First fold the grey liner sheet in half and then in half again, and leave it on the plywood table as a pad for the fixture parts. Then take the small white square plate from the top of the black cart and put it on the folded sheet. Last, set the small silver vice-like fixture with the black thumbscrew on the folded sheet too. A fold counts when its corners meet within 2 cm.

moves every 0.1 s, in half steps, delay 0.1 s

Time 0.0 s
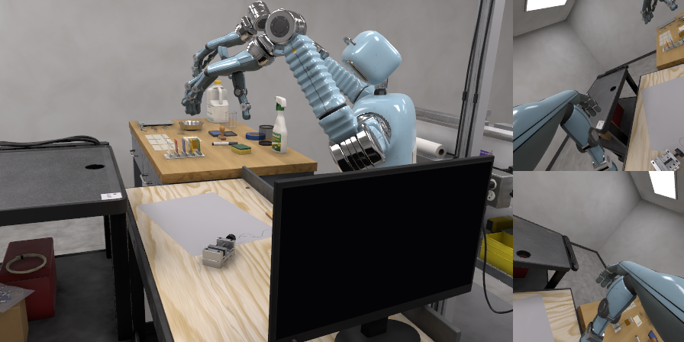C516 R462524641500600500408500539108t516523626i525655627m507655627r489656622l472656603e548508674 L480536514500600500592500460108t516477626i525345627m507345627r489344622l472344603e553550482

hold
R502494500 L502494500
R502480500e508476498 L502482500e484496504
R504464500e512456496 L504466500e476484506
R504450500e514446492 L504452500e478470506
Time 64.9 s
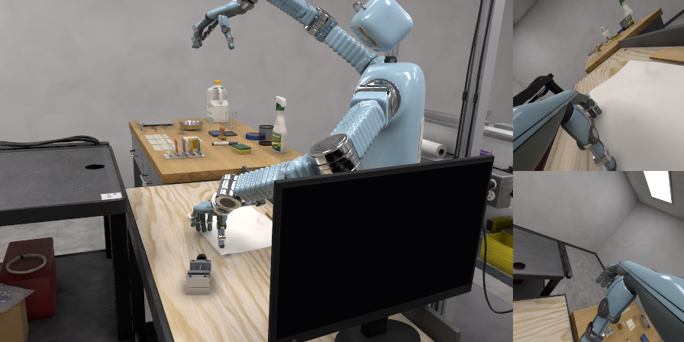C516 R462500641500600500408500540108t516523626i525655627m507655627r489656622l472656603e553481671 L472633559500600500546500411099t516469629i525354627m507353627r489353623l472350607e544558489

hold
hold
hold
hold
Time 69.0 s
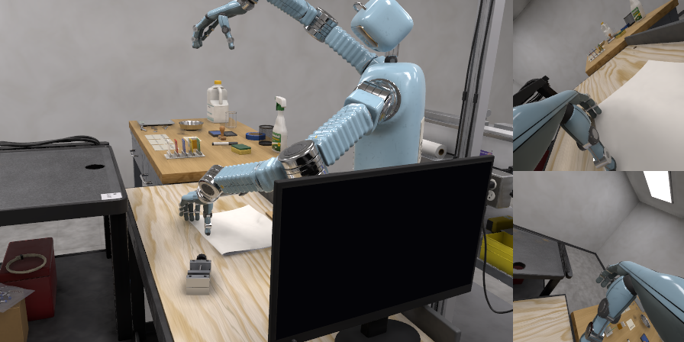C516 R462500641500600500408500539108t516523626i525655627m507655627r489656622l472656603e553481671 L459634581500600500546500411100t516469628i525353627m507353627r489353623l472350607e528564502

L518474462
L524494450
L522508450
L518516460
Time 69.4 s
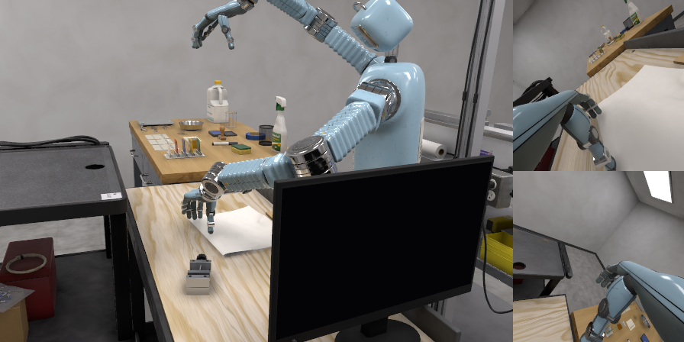C516 R462500641500600500408500539108t516523626i525655627m507655627r489656622l472656603e553481671 L463630573500600501545501411099t516469628i525353627m507354627r489353623l472350607e533560496

L510524478500500500500
L504526494
L500514502
R500500500
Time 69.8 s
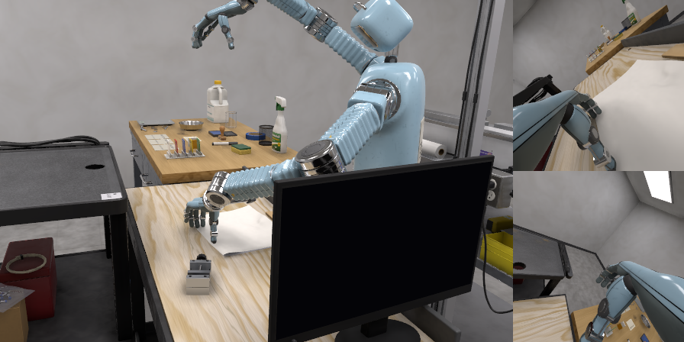C516 R462500641500600500408500539108t516523626i525655627m507655627r489656622l472656603e553481671 L465634568500600501545501411099t516469628i525353627m507354627r489353623l472350607e537562495

hold
hold
Lm500499500
L500508500
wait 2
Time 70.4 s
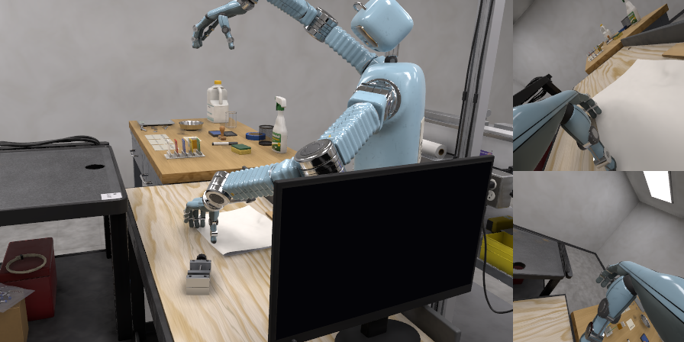C516 R463500641500600500408500540108t516523626i525655627m507655627r489656622l472656603e553481671 L465634568500600500546500411099t516469628i525353627m507354627r489353623l472350607e537562495

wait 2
L496508496502498502500t499499501
L478508488502490502500
L458508478500482500500
L444508468502476500500
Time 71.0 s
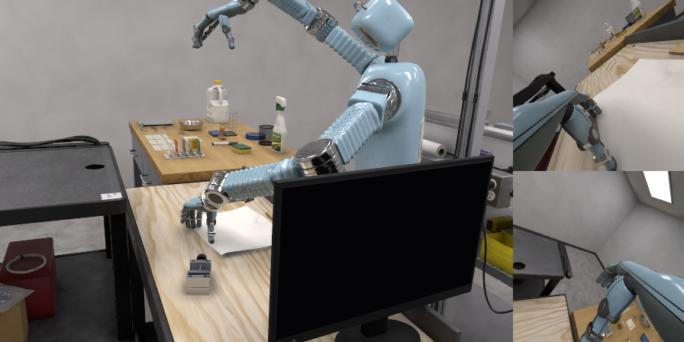C516 R463500641500600500408500540108t516523626i525655627m507655627r489656622l472656603e553481671 L462634566500600500550500414100t517470629i525353627m507353627r489353623l472350607e536562495

L446508466502472502500t499498500
L464508472500468502500
L480506478500466502500t499499499
L490506480502464502500t499498499m500501500
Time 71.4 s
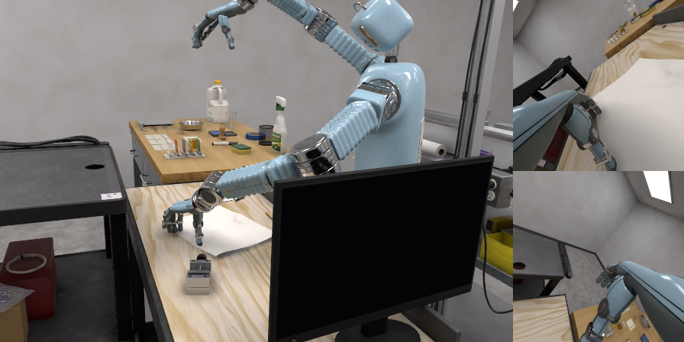C516 R462500641500600500408500539108t516523626i525655627m507655627r489656622l472656603e553481671 L452634560500600500569500427100t516469629i525353627m507352627r489353623l472350607e534559496

L494506482502466502500t499498500
L496506484502466502500
L496508480502464502500
L498508478500464502500
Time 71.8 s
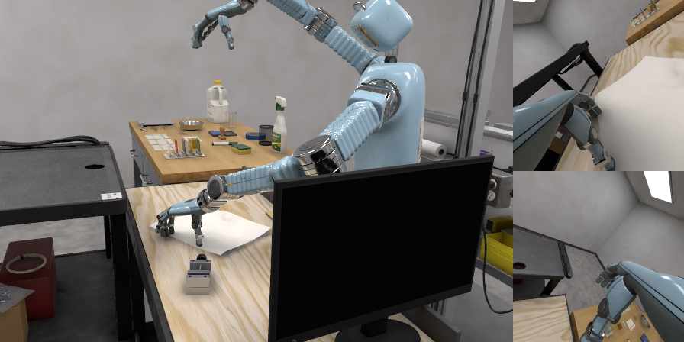C516 R462500641500600500408500539108t516523626i525655627m507655627r489656622l472656603e553481670 L450634556500600501585500448098t515468628i525353627m507353627r489353623l472350607e536559494

L500510478500464500500t500501500
L502510478500464502500
L504510480500464502500
L508510480500464502500t501502499
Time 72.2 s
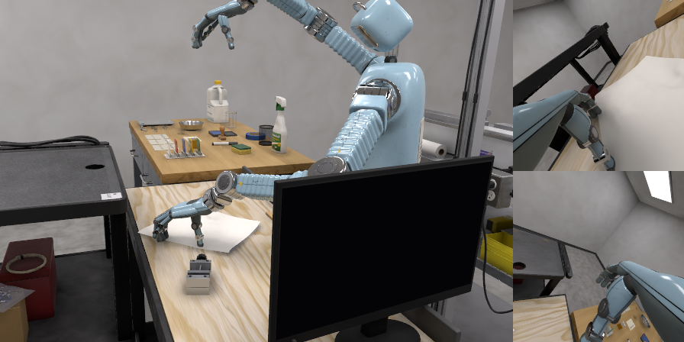C516 R462500641500600500408500539108t516523626i525655627m507655627r489656622l472656603e553481670 L449634552500600501596500473098t515467629i525353627m507353627r489353623l472350607e544572496

L510510480500464502500t501503499
L512510480500464502500
L512508482500464502500t501502500
L512508482500464502500t501502500
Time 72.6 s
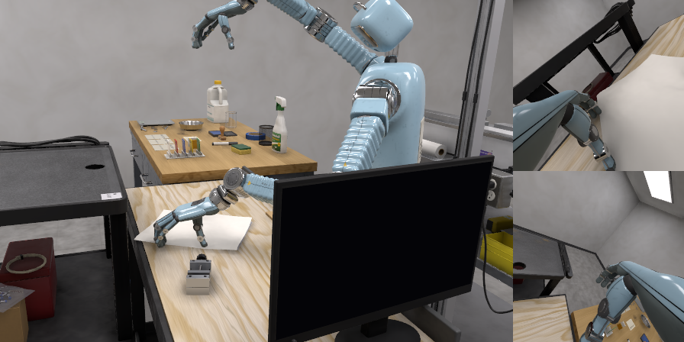C516 R462500641500600500408500539108t516523626i525655627m507655627r489656622l472656603e553481670 L451634548500600501600500500100t516470628i525353627m507353627r489353623l472350607e549582500

L512508482500464502500t501503499
L512508476498466502500t500503499
L514508472498470502500t500504498
L512508472500474502500t500502499
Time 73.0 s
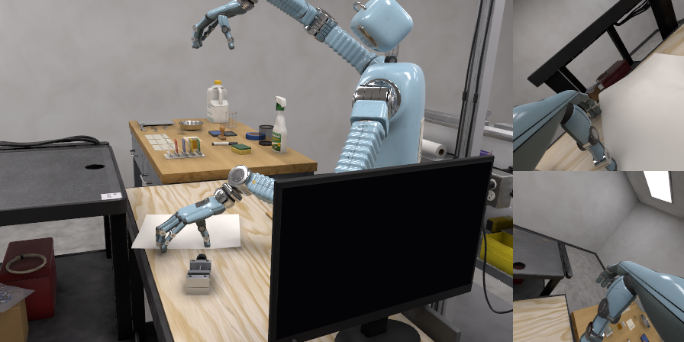C516 R462500641500600500408500540108t516523626i525655627m507655627r489656622l472656603e553481670 L453634543499600501597500525102t517472627i525353627m507353627r489353623l472350607e552589506

L510508478500482500500t499500500
L506506488498490500500m499500501
Lt499497500i500504501m499503501r500507500l500507500
Lt500492501i500508502m499505501
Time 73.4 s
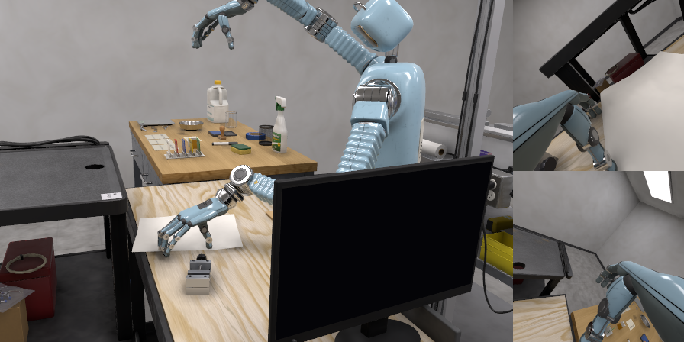C516 R462500641500600500408500540108t516523626i525655627m507655627r489656622l472656603e553481671 L455634539499600501593501536104t516474627i525353627m507353627r489353623l472350607e553592508

Lt500487501i500511502m500507501l500505499
Lm500506501r500502500l500501499
Lt500490500i500508500m500506500r500505500l500504499
L500510498t500496499i500503500m500503500r500505500l500505500
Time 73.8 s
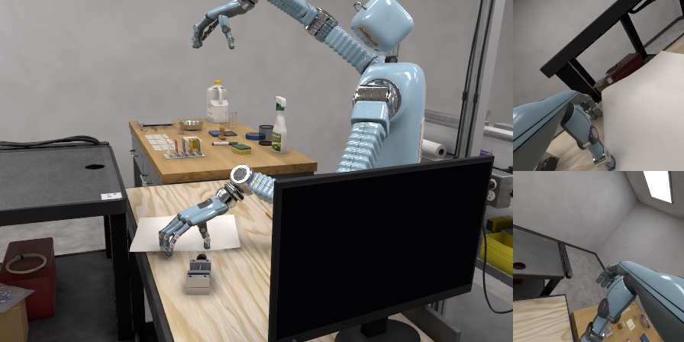C516 R463500641500600500408500539108t516523626i525655627m507655627r489656622l472656603e553481670 L455634539499600501593500536087t516465629i525363629m506360628r489360622l472357606e553592508

Lt500502500i500498499r500506500l500505500
Lt500505500r500504500l500504500
Lt500502499i500500499m500502500r500505500l500505500
Lt500505499i500490499m500491499r500489500l500490501
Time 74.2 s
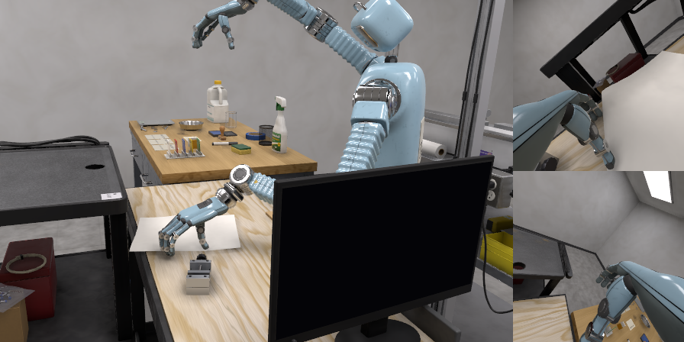C516 R462500641500600500408500539108t516523626i525655627m507655627r489656622l472656603e553481671 L455634539499600501593500536086t516465628i525363628m506362628r489366622l472364606e553592508

Lt500505500m500490500l500484499
Lt500508500i500490500m500489500l500487499
Lt500509498i500497500m500496500r500495500l501497500
Lt500509497m500499500r500497500l501500500
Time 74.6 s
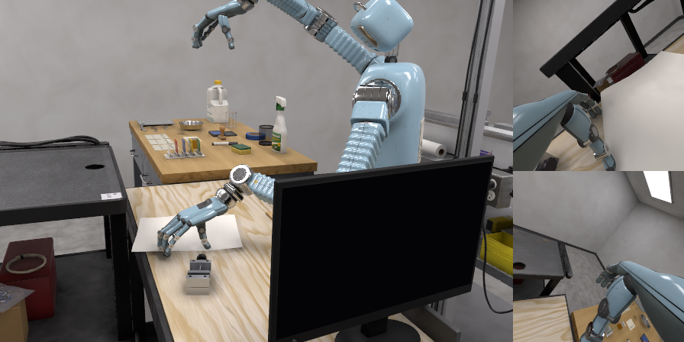C516 R462500641500600500408500539108t516523626i525655627m507655627r489656622l472656603e553481671 L455634539500600501593500536102t516471628i525353627m506352627r489355623l472350606e553592508

Lt499508497i500501500m500501500
Lt499506498
hold
Lt500500501m500501501
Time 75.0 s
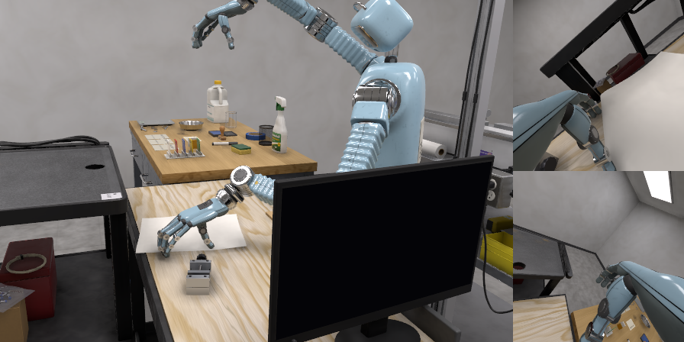C516 R462500641500600500408500540108t516523626i525655627m507655627r489656622l472656603e553481671 L455634539498600500593502536108t515480625i525353627m507352626r489353623l473350606e554592509

L502504502t501491503m500501501
L500488506502502498500t501489503
L496468510500506500500t501488502m500502501
L490464524500514500500t500494501
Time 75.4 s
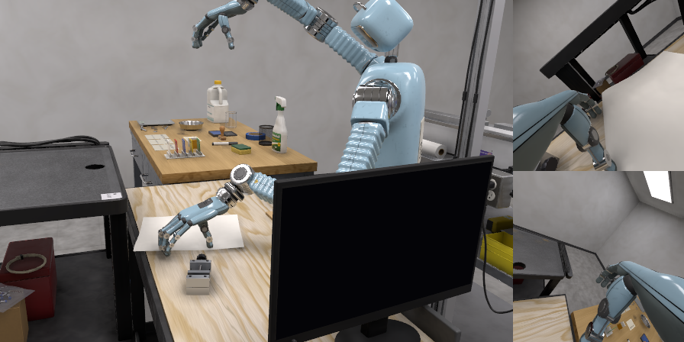C516 R462500641500600500408500539108t516523626i525655627m507655627r489656622l472656603e553481670 L455633540499600500594500535103t516472627i525353627m507353627r489353623l473350606e553592508

L486480540500524500500t500498501
L484498546500526500500
L484510538500524498500
L490520524500516500500
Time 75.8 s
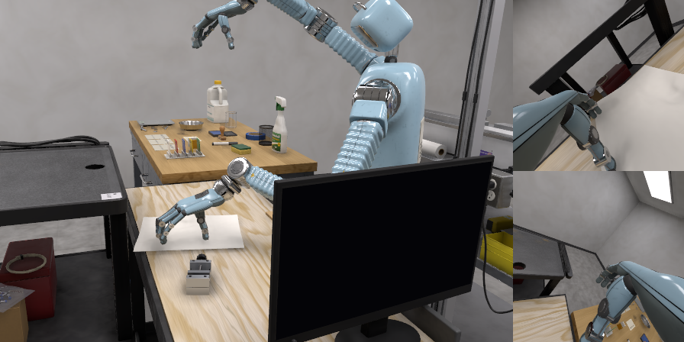C516 R462500641500600500408500539108t516523626i525655627m507655627r489656622l472656603e553481670 L452630548500600500598500519099t516469629i525353627m507354628r489353623l473350606e550589507

L498528510
L502522502
L502508500500500500500
hold
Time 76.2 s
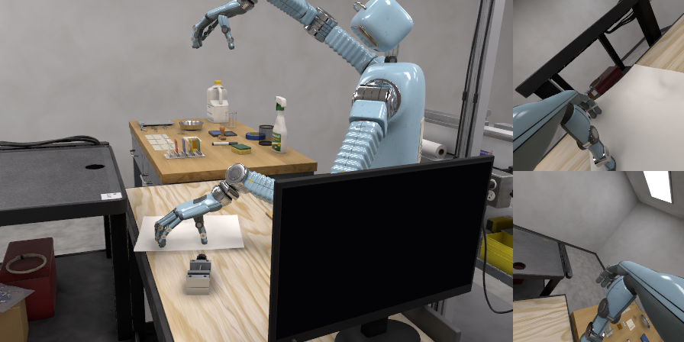C516 R462500641500600500408500539108t516523626i525655627m507655627r489656622l472656603e553481670 L451634550500600500599500514099t516469629i525353627m507354628r489353623l473350606e549590509

L500504500
Lm500499500
hold
L502506500
Lm500499499
L502508500
hold
Lt501500499
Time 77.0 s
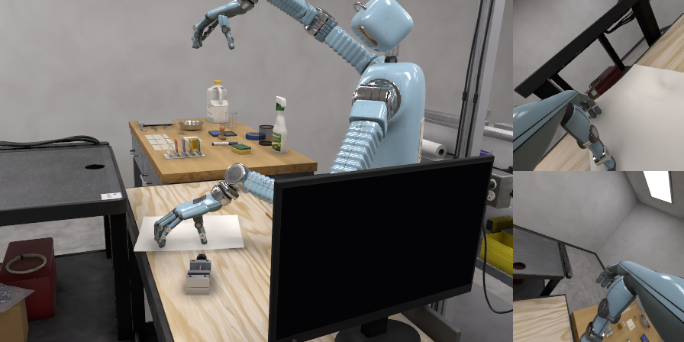C516 R462500641500600500408500539108t516523626i525655627m507655627r489656622l472656603e553481671 L451634550500600500599500514099t516469629i525353627m506353627r489353623l473350606e549590509

hold
Lt501500499
Lt501500500m500501501
hold
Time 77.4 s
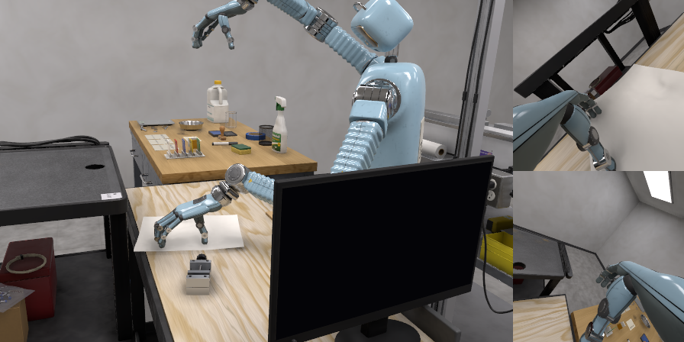C516 R462500641500600500408500539108t516523626i525655627m507655627r489656622l472656603e553481671 L451634550500600500599500514101t516470627i525353627m506353626r489353623l473350606e549590509

Lt501498501
Lm500501501
hold
L500506496500494500500
L496506490500486500500
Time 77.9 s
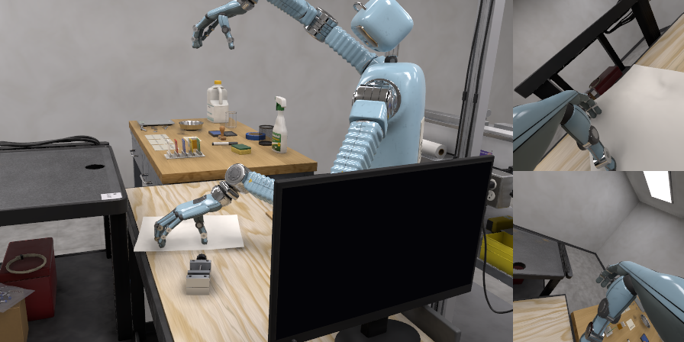C516 R462500641500600500408500539108t516523626i525655627m507655627r489656622l472656603e553481671 L451634550500600500599500514100t516469628i525353627m507353627r489353623l473350606e549590509

L494506484500482500500m500502501
L494508482500480500500
L496508484500480500500t500498501
L496508486500482500500
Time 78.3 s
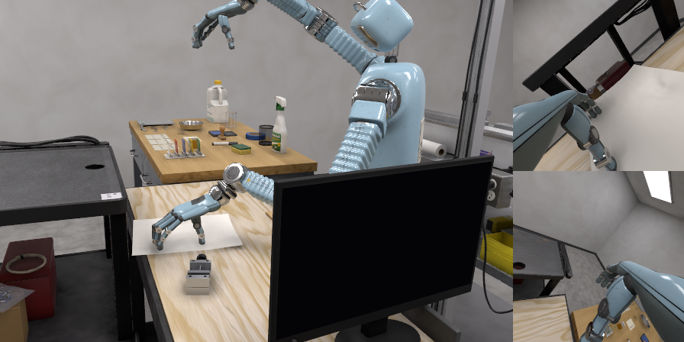C516 R462500641500600500408500540108t516523626i525655627m507655627r489656622l472656603e553481671 L449634547500600500596500527100t517470628i525353627m507353627r489353623l473350606e548592512

L496508486498484500500
L496508488498486498500
L498508490500492500500t499497500m499500500
L500508494500496500500
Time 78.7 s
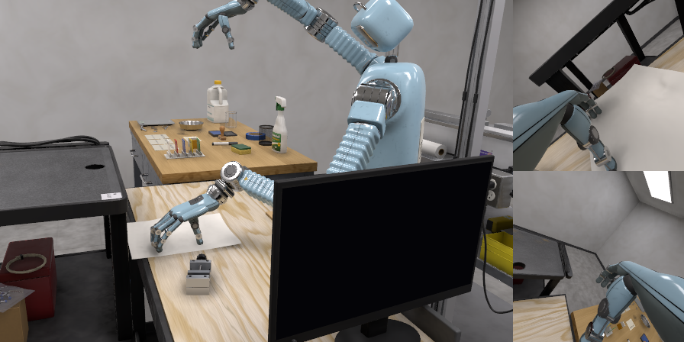C516 R462500641500600500408500539108t516523626i525655627m507655627r489656622l472656603e553481670 L448634545500600500593500536100t517470629i525353627m507354628r489353623l473350606e546594515

Lt499497500
hold
Lt500497501
hold
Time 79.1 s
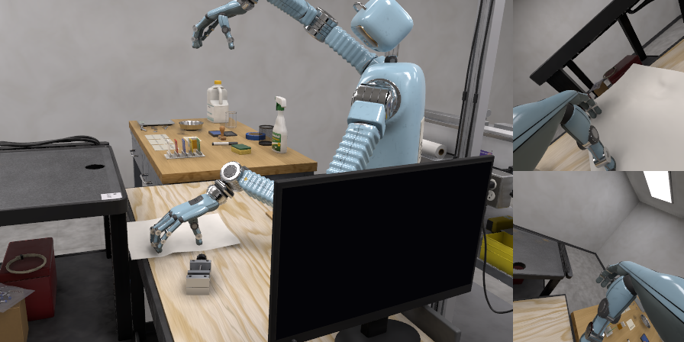C516 R462500641500600500408500539108t516523626i525655627m507655627r489656622l472656603e553481670 L448634545500600500593500537099t516469628i525353627m506353627r489353623l473350606e546594515

L502508496
hold
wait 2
L502478498t500499500
L496452498498500502500
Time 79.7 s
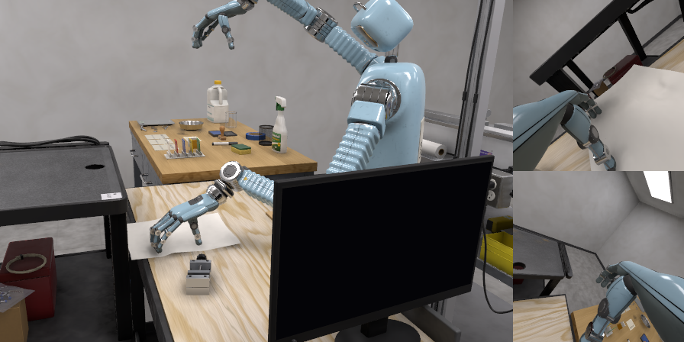C516 R462500641500600500408500539108t516523626i525655627m507655627r489656622l472656603e553481670 L448634545500600500593500537098t516468629i525353627m506354627r489353623l473350606e546594515

L466450506498500508500t500501499m501500500
L440470514500500514500
L422492518500500516500t500502500m500499500
L416508518498500516500t500501500e456496538
